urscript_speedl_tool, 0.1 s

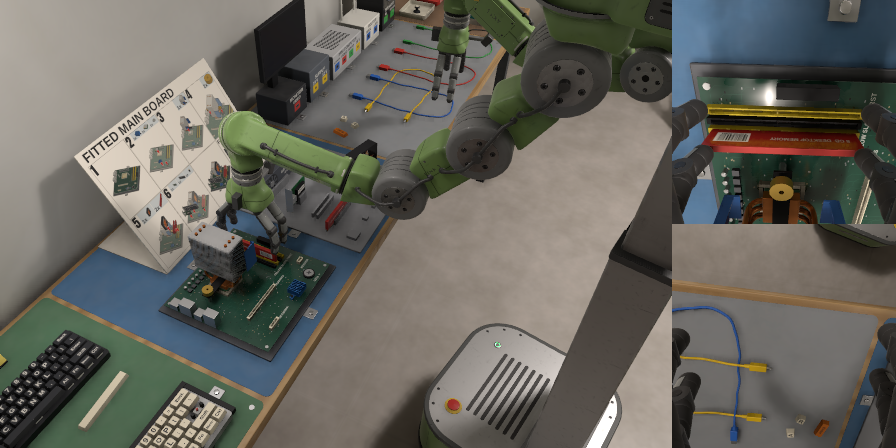R 269 770 1322, 0 100 0, -32 0 -95, 126, tips 18 -74 147, 18 74 147, -18 74 147, -18 -74 147. L -190 875 892, -4 100 -2, 89 2 -46, 107, tips 18 62 147, 18 -62 147, -18 -62 146, -18 63 146. Base. Camera 930, -1 69 72, 100 2 0

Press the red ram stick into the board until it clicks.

speedl(in_tool([-0.005, 0.000, 0.002, 0.00, 0.00, 0.00]), a=5) # right
rq_move(0) # right
set_thumb([0.000, 0.000, 0.000]) # right
set_index([0.000, 0.000, 0.000]) # right
set_middle([0.000, 0.000, 0.000]) # right
set_ring([0.000, 0.000, 0.000]) # right
speedl(in_tool([-0.003, -0.018, -0.093, 0.00, 0.00, 0.00]), a=5) # left
rq_move(38) # left
set_thumb([0.000, 0.000, 0.000]) # left
set_index([0.000, 0.000, 0.000]) # left
set_middle([0.000, 0.000, 0.000]) # left
set_ring([0.000, 0.000, 0.000]) # left
set_base([0.000, 0.000, 0.00])
